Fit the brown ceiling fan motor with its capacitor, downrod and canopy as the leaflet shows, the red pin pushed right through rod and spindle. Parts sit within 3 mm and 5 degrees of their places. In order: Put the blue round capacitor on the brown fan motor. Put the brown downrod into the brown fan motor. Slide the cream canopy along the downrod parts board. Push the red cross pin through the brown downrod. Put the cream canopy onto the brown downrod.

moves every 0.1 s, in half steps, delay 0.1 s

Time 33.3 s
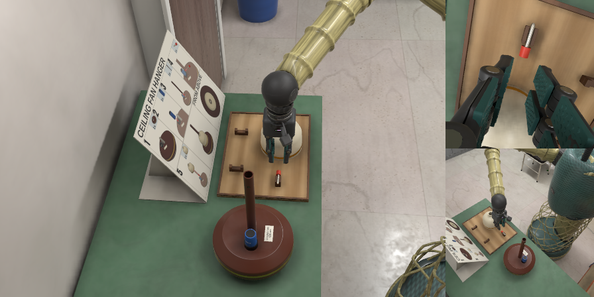C549 R515773482500600500401500513026e598687566

R500504497
hold
R500500500
hold
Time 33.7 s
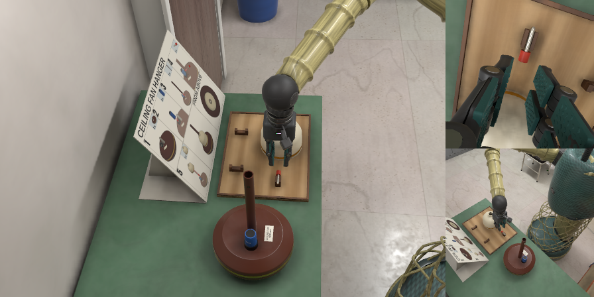C549 R515774481499600499401500513026e597687565

hold
R500510500
R500522500
R500536500
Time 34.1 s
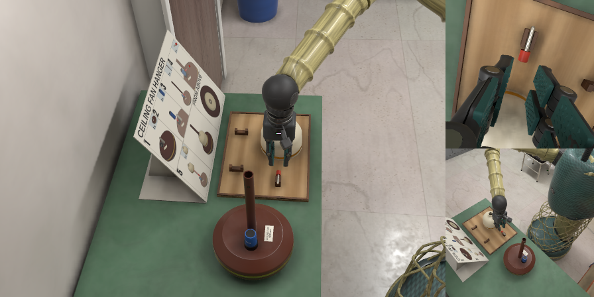C549 R515774481499600499401499513026e597688566

R500542500
R500536500
R500524500
R500512500
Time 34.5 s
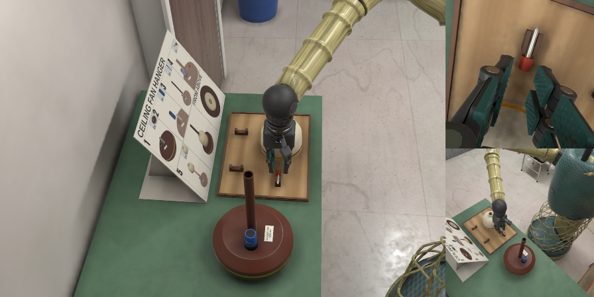C549 R515783481500600499401500513026e595692566

hold
R500500500
R500500500499500498474
hold
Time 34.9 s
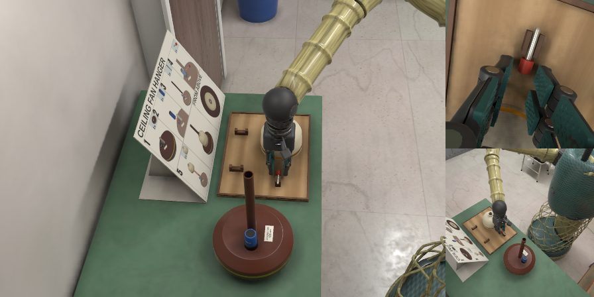C549 R515785481500600499401500513026e595692566

hold
hold
hold
hold
R502488499501500502500
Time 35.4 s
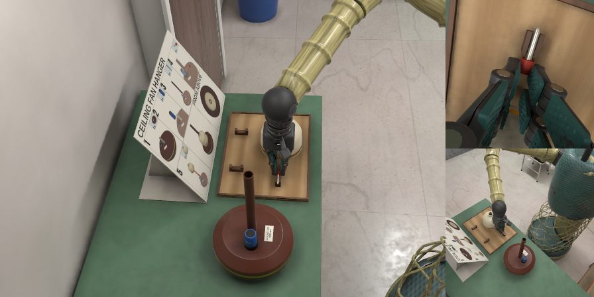C549 R515785481500600499401500513011e595693566

R500476497501500504500
R493462485501500514500
R487454470503500526500
R478448449505500539500
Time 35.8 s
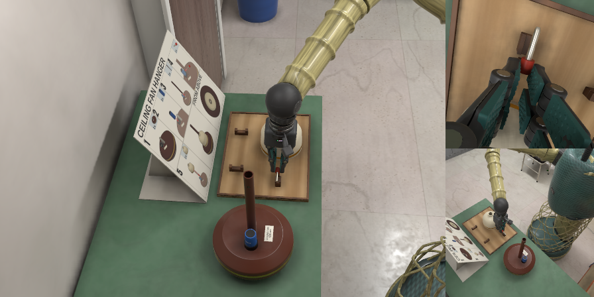C549 R514779479492600500401493513011e596689566

R471446431507500548500e494446467
R467448419508500552500e485448456
R465454413508500555500e477454445
R465466410508500555500e467466435
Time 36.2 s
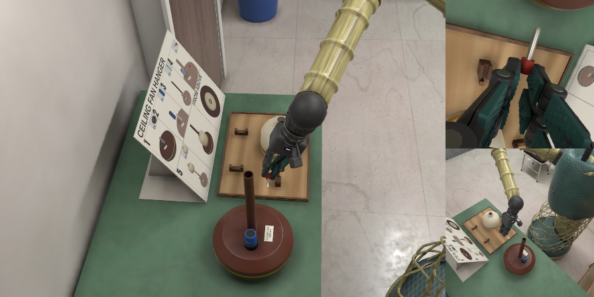C549 R508768464458591505410458512011e595678558

R467478409508498552500e457482429
R471492418506498546500e454500432
R478506433504500540500e456516443
R488512456504500528500
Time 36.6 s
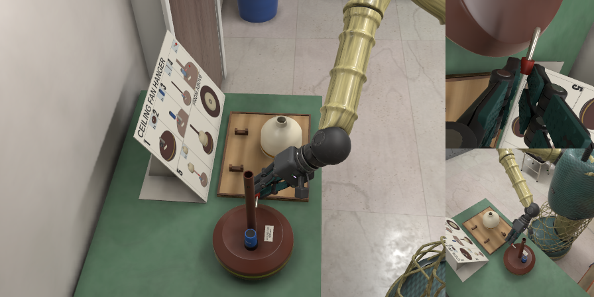C549 R502764448432572509428431509011e587673544

R495512474502500516500
R499508488501500507500
hold
R502502499
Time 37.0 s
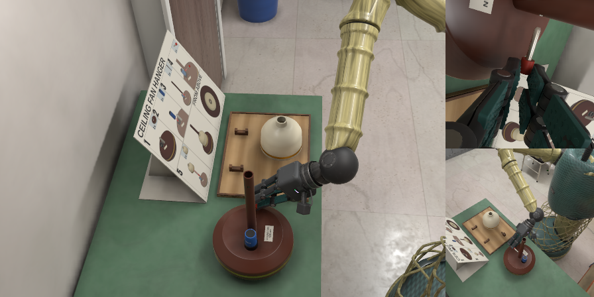C549 R500766441422562510439421507011e581676537

hold
hold
hold
R499500498
R496500495498500501500
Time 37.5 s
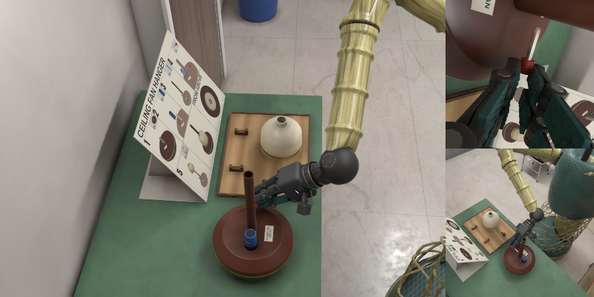C549 R500766441422562510439421507011e581677537

R495500494
R496500495
R498500494
R498500491
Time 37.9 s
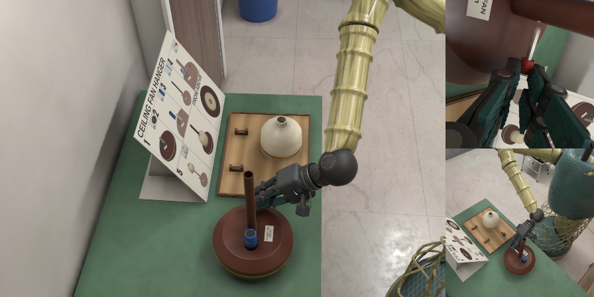C549 R499766440422562509439421508011e581677537

R500500490
R500500490
R500498490
R499500488
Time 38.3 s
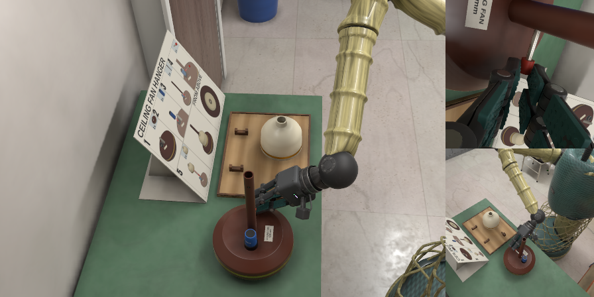C549 R499766438422562509439421508011e580677535

R499500488
R500500490
R498500491
R498500491
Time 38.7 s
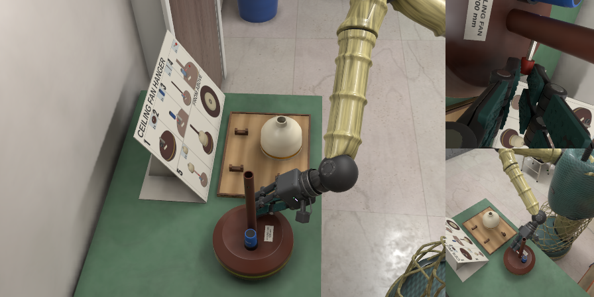C549 R499766436422562509439421508011e579677533

R499500488
R499500488
R500500490
R500500490
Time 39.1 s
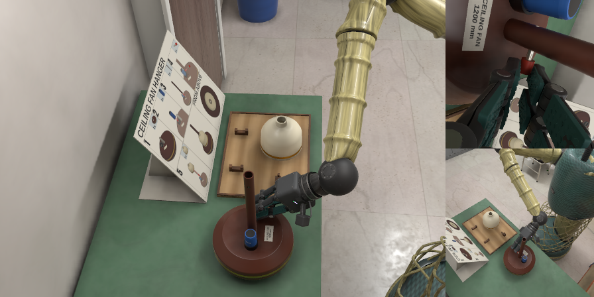C549 R498766434422562509439421508011e578678531

R497500490
R497500490
R499498493
hold
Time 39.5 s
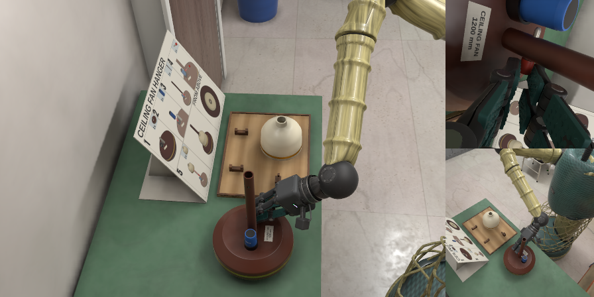C549 R498766432422562509439421508011e577678529

R500500497
hold
hold
R500500500
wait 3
R500500500500500500514
hold
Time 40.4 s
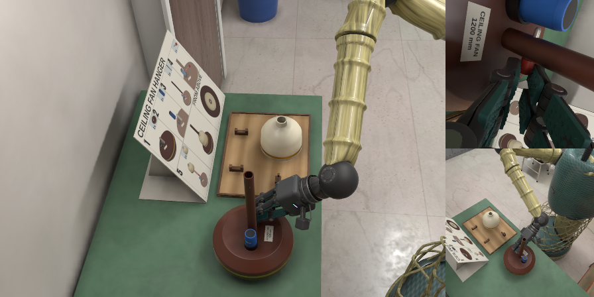C549 R498766432422562509439421508011e577678529

hold
hold
hold
hold
R510492503
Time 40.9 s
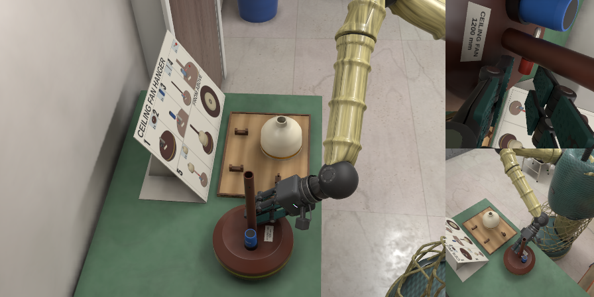C549 R498766432422562509439421508025e577678529

R522484508
R535474518493500501500
R546470533483502498500
R547468557471504495500
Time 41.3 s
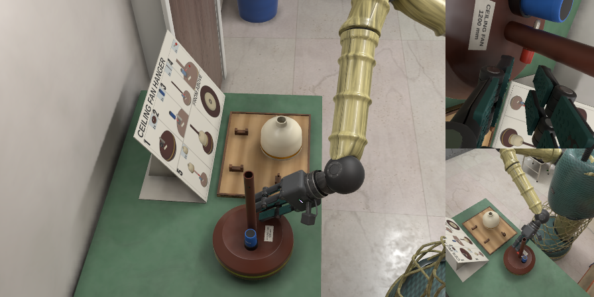C549 R502763433422562508439421510025e580675533

R545472577459506494509
R539478592454506493500e597504633
R534482595452506494514e613468612
R531484595452506494500e621452593
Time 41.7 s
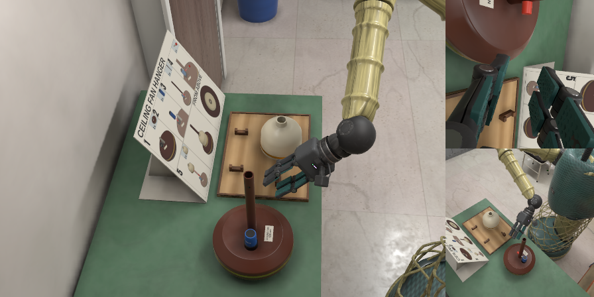C549 R512757449424565494437430533034e595677558

R528488597451504493509e624468590
R523490601451504493500e623512599
R523490604451506493504e624550606
R521494601454506493500e618564595
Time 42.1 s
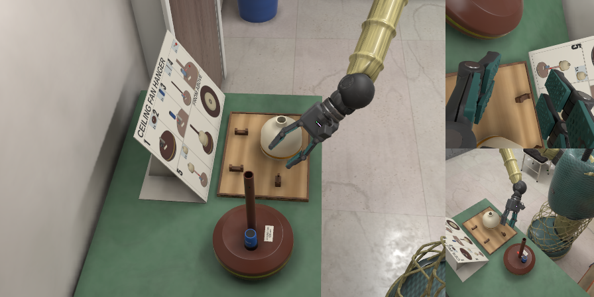C549 R518754470426562473436449558052e622673579

R517494599454504493500
R516498602451504493500
R515500600454506493500
R510504587461506495500
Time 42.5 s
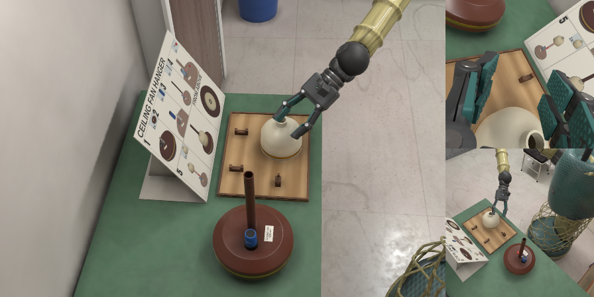C549 R522753492428553455437477574056e647684597

R503504569468504498500
R500506546480502498500
R498506527490502497500
R499504511496500498500
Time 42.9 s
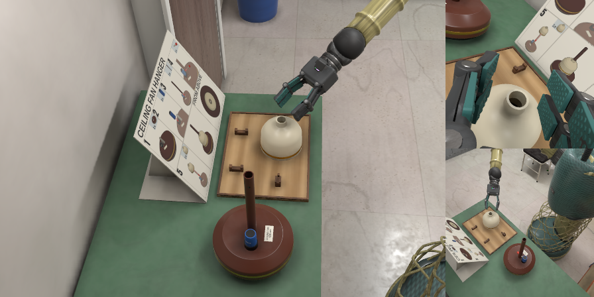C549 R524754508428543446439497579056e659680599

hold
R499500498500500500500
hold
hold
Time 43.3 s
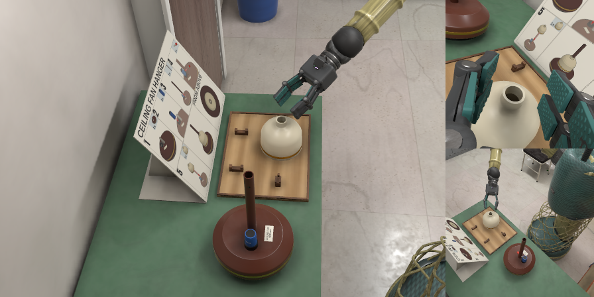C549 R524754510428542445439500579056e658677597

R500500500
R499502498
R495506497
R488514491
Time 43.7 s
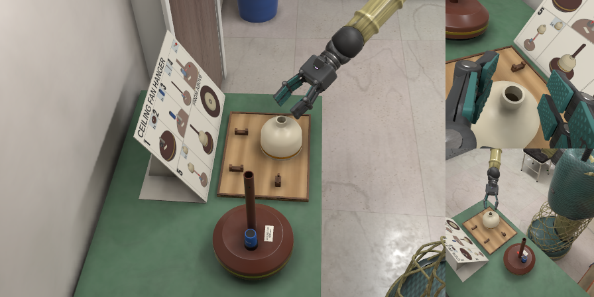C549 R524755510428542445439500579056e658678597

R480522485
R475528481
R479526486
R485516491
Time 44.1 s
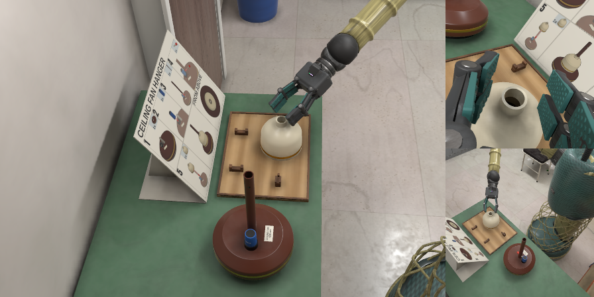C549 R520759507428542445439500579056e654687600

R493506495
R498502497
hold
hold
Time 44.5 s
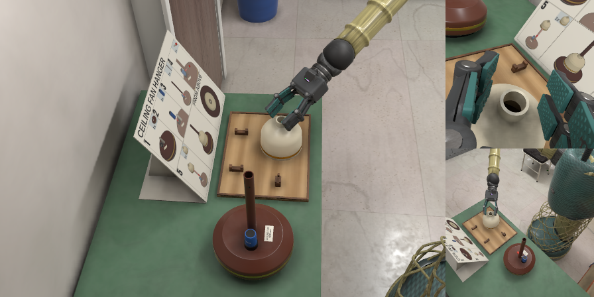C549 R518761505428542445439500579056e652692601

hold
R500500500500500500460
R500500500500500500460
R499500498500500500460
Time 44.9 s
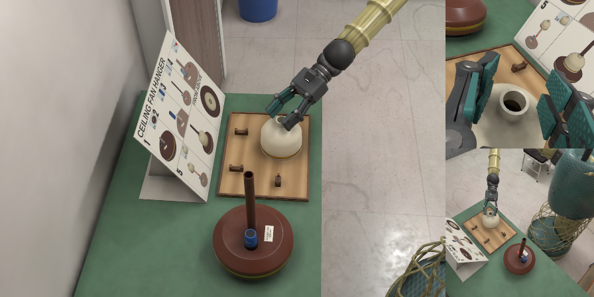C549 R518762506428542445439500579054e652693601

R500500497500500500465
hold
R500500500
hold
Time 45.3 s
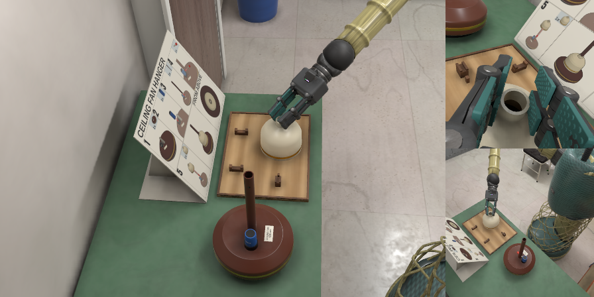C549 R518762505428542445439500579029e652693601

hold
hold
R500484500
R499466498
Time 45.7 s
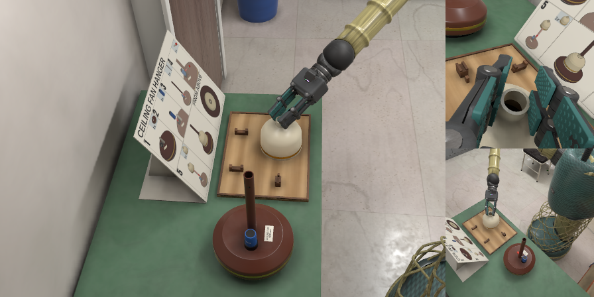C549 R518761506428542445439500579029e652693601

R498438491
R498412484500502500500
R493394472
R489384457
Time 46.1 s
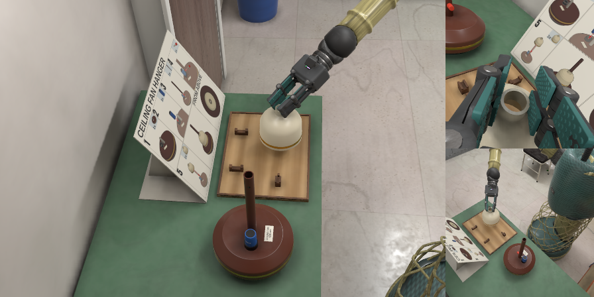C549 R517749504427542445440500580029e653678596

R484382444
R482388435
R480392429500502500500
R479396425
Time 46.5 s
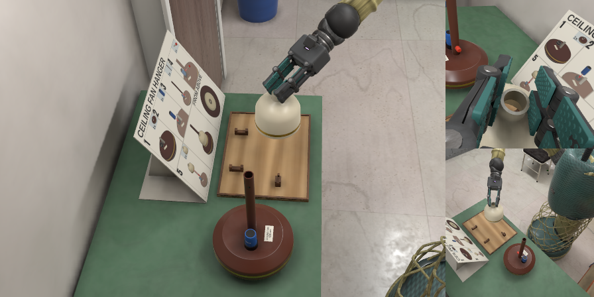C549 R514721491427542446440500580029e651648578

R477402419
R476406412
R473410407501502502500
R473416404
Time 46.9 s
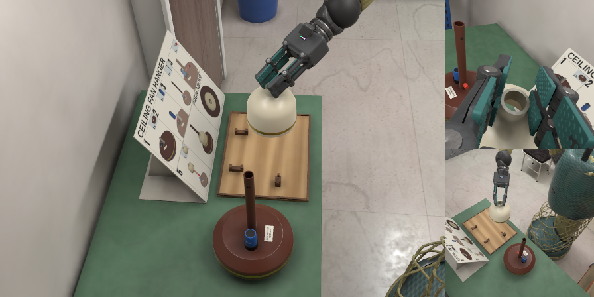C549 R509700473427542446441500580029e649626555

R472424403
R471430395
R469440387500502500500
R468454385
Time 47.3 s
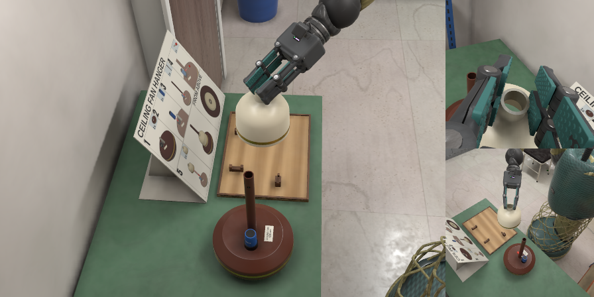C549 R502684451427542447441500581029e646611528

R470480397
R472502410
R480518432e413566581
R488528461e414584614
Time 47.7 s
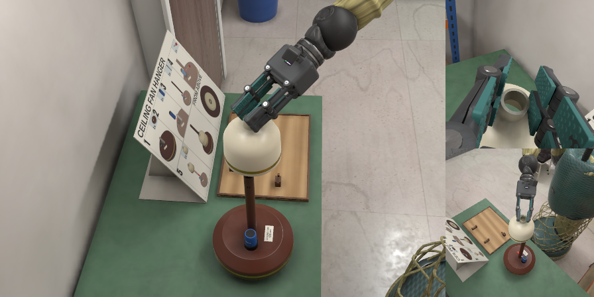C549 R496681428426543448442499582029e638610513

R493530485e430578598
R497532490498500501500e447560559
R496536482e458544533
R495538481e462536520
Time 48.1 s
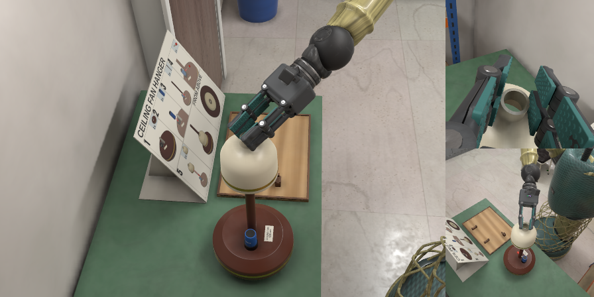C549 R495688423426542448443499582029e623624530

R497554490e450556537
R499578496
R498574501
R498552501
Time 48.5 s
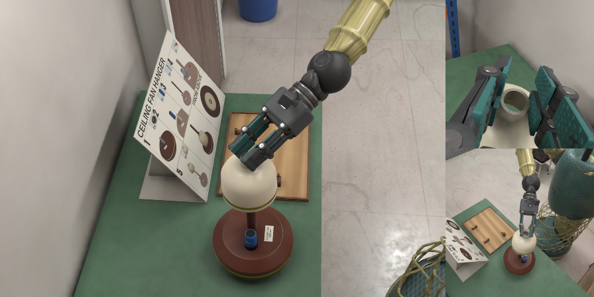C549 R494702421426542448443499582029e612637538

R503524498
R503510498
hold
hold
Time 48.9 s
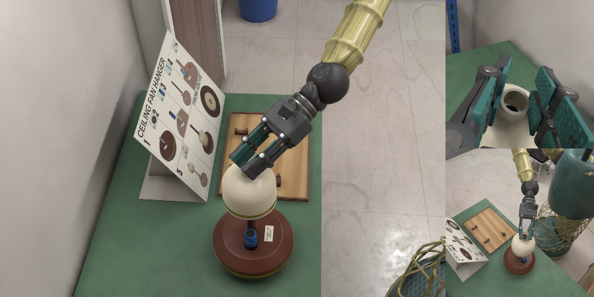C549 R494707421426542448443499582029e606645543

hold
hold
hold
hold
R502504499
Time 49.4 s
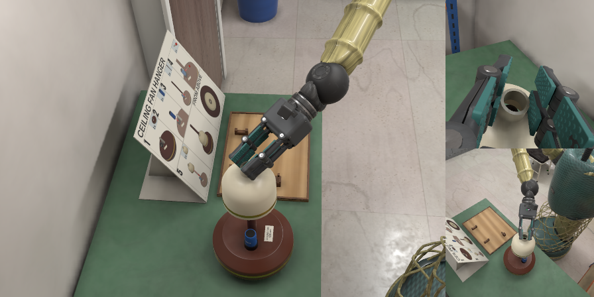C549 R494707421426542448442499582029e606645543

R502508499
R502510499
R500508500
R500508500
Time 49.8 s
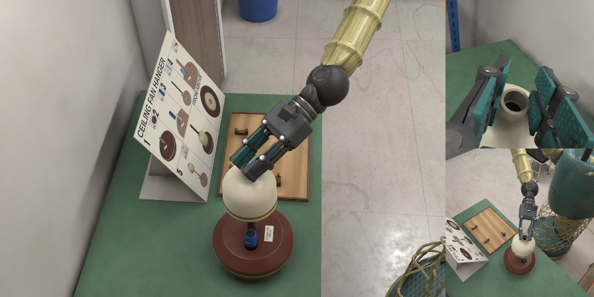C549 R494709421426542448442500582029e605647543

R500508500
R500508500
R500506500
R502504499
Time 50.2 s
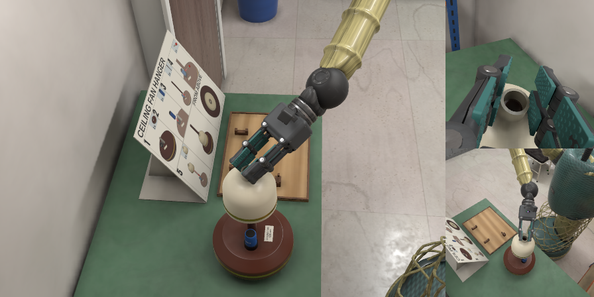C549 R494711421426542448442500582029e604649544

hold
hold
R500510500
R500524500
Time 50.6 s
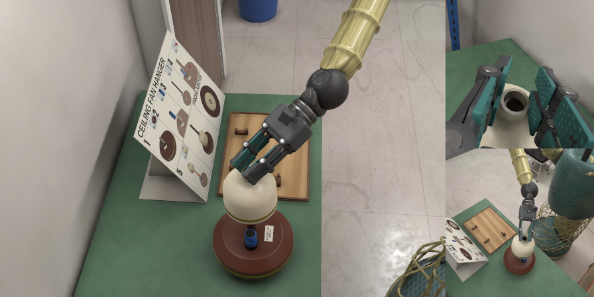C549 R495711421426542448442499582029e604649545

R500548500
R498566501
R500576500
R500580500
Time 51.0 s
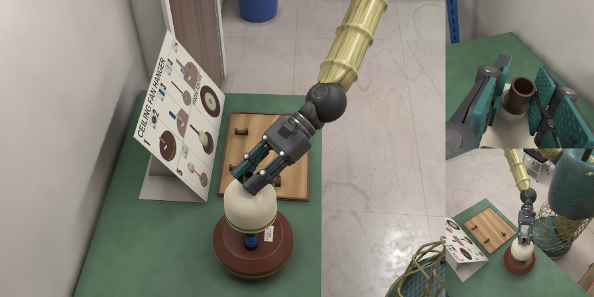C549 R494723421426542448442499582029e599659548

R502580499
R500574500e473570514
R500562500e479554509
R502544499
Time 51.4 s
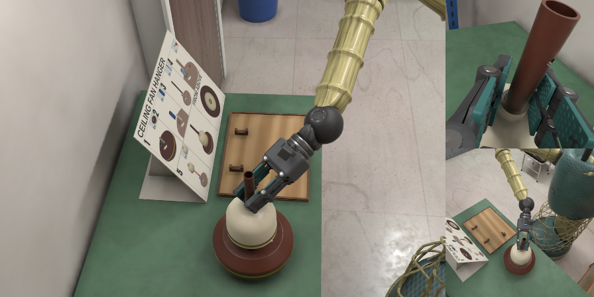C549 R494740421426542448442500582029e591676553

R502524499
R501512502
hold
R500502500
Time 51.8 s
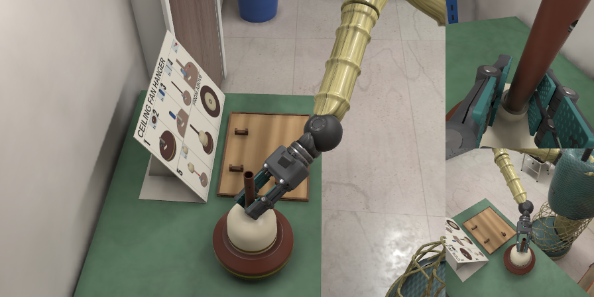C549 R495744421426542448442500582029e589683554

hold
hold
R500500500500500500500
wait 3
R500500500500500500523
hold
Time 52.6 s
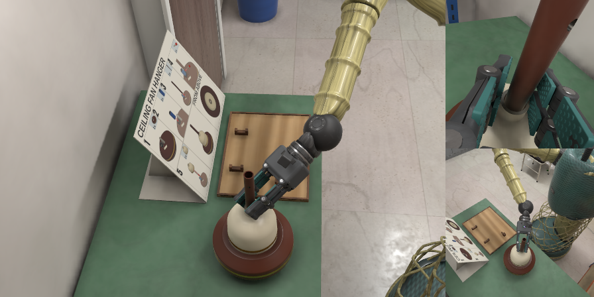C549 R495744421426542448442500582029e589682554

hold
hold
hold
R507496502
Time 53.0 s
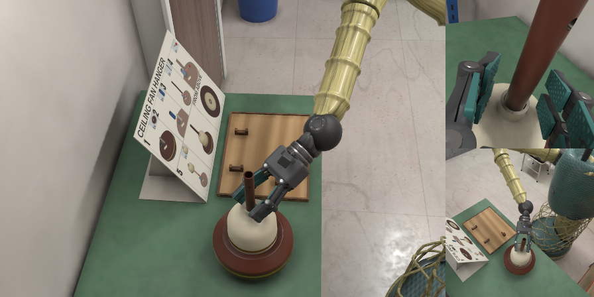C549 R495744422426542448442500582052e589682554

R516492510500500500505
R532482521
R545470531500500500522
R555454538
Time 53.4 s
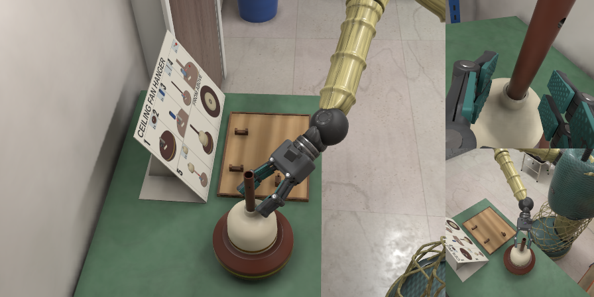C549 R498743424426542448442500582057e592681557

R561444541500500500511
R559446540
R553454535
R538468526
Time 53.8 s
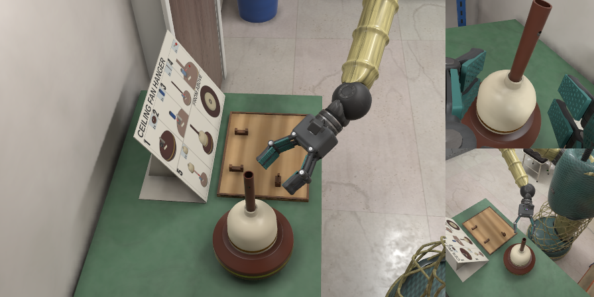C549 R511732433425541448443500582080e605671565

R524480517
R511492507
R502496503
hold
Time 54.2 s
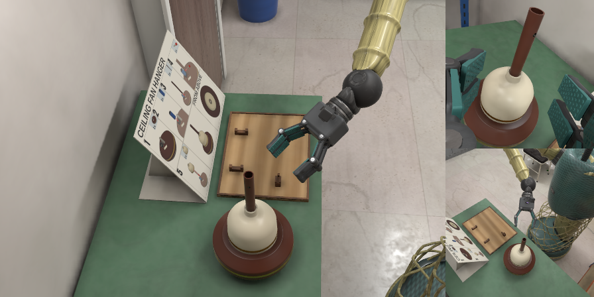C549 R517727437426542448443500582080e613666569

hold
hold
hold
hold
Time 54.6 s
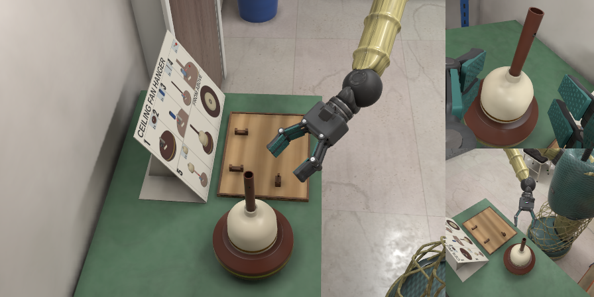C549 R517727437426542448443500582080e613666569

hold
hold
hold
